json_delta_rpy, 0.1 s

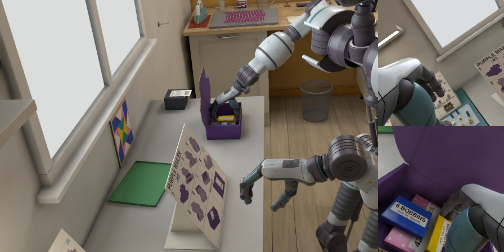R 237 -716 858, 2 -1 -100, 85 -52 3, 91, tips 22 3 154, 30 113 154, 6 117 155. L 598 297 1188, 34 -24 -91, -74 53 -42, 50, tips 21 -23 153, 30 -93 154, 6 -93 154. Base. Camera 1045 1121 1941, -28 -83 -48, -92 37 -11

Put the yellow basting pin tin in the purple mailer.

{"right": {"position": {"x": 0.1, "y": -0.1, "z": 12.7}, "grip": 0.76, "middle": {"middle_x": 0.0, "middle_y": -1.3, "middle_z": 0.0}}}
